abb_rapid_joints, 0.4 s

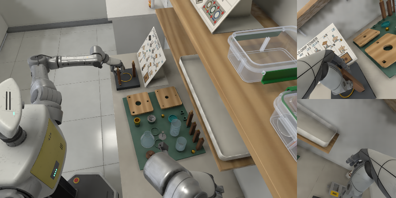R joints 93 58 -48 87 -106 96 -135, 657 -170 529, 0 0 -100, 100 0 0, 104, tips 9 -10 133, 25 112 135, 7 113 135, -11 113 131. L joints -50 63 38 112 72 -45 5, 308 729 154, 7 1 -100, -97 -23 -7, 17, tips 16 -34 134, 26 -67 135, 7 -67 135, -11 -46 60. Torso joints 796. Base. Camera 510 -342 1200, 1 62 -78, 100 -1 0
T_ROB_R: MoveAbsJ [92.6,58.1,-47.8,86.6,-106.4,96.1,-135.1], vmax, fine, tool0;
T_ROB_R: g_MoveTo 103.7;
T_ROB_R: Set_thumb [8.8,-9.9,133.1];
T_ROB_R: Set_index [24.9,112.2,134.9];
T_ROB_R: Set_middle [6.5,112.7,135.3];
T_ROB_R: Set_ring [-11.4,113.1,131.3];
T_ROB_L: MoveAbsJ [-49.9,63.0,38.4,111.6,71.6,-44.5,5.1], vmax, fine, tool0;
T_ROB_L: g_MoveTo 16.7;
T_ROB_L: Set_thumb [15.8,-34.1,134.2];
T_ROB_L: Set_index [26.3,-66.7,135.5];
T_ROB_L: Set_middle [6.9,-67.4,135.5];
T_ROB_L: Set_ring [-10.9,-46.4,59.9];
Set_torso [796.1];
Set_base [0.0,0.0,0.0];

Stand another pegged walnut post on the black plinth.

T_ROB_L: MoveAbsJ [-48.8,62.4,36.3,110.7,70.6,-43.6,4.6], vmax, fine, tool0;
T_ROB_L: g_MoveTo 2.2;
T_ROB_L: Set_thumb [15.9,-54.3,127.2];
T_ROB_L: Set_index [23.8,-56.2,131.4];
T_ROB_L: Set_middle [6.0,-58.6,131.5];
T_ROB_L: Set_ring [-10.9,-46.4,59.8];
Set_base [-0.1,0.2,0.0];
